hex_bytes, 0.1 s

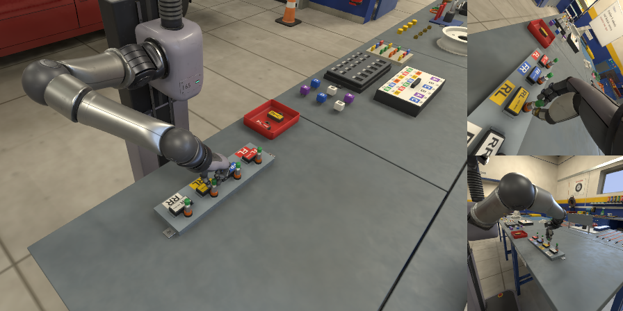R -23 600 555, -1 100 0, 78 1 62, 14, tips 13 25 105, 20 53 105, 5 50 105, -8 36 47. Base. Camera 1524, 3 68 74, 100 -4 0

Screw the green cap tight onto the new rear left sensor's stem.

8018007FC804800569BAA800800800800800800800800800800800800800800800
